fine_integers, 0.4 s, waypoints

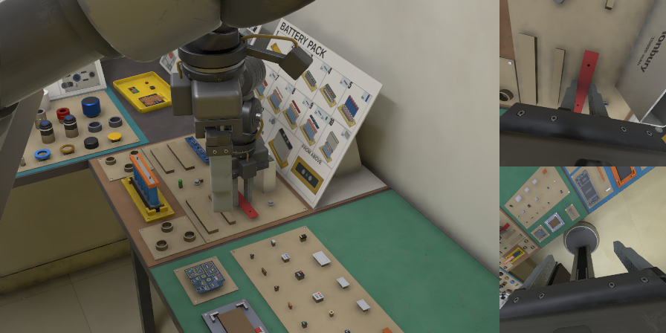R 372 -107 458, 0 0 -100, 0 -100 0, 110. L 437 436 18, 0 0 -100, 93 36 0, 22. Base. Camera 350 -723 868, 8 83 -55, 99 -10 -1
37192,-10674,45768,31415,2,-14,11000,43686,43595,1769,-17809,-25853,48,2161,0,0,0

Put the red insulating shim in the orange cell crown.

37188,-10687,45770,31412,3,-13,11000,43360,43674,2574,-17814,-25852,48,1644,-3,3,-5
